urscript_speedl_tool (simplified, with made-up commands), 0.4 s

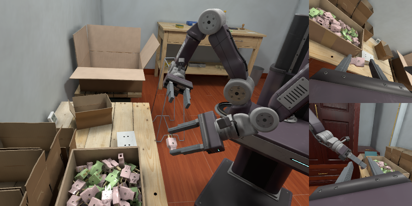R 115 322 601, -4 10 -99, -95 -30 1, 52. L 93 399 475, -83 52 19, -8 -45 89, 61. Camera 552, 4 49 87, 100 -8 0

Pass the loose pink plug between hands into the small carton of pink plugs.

right: speedl(in_tool([0.034, -0.013, 0.159, 0.47, 0.06, -0.37]), a=5)
right: rq_move(134)
left: speedl(in_tool([0.061, -0.060, -0.127, -0.45, 0.38, -0.32]), a=5)
left: rq_move(136)
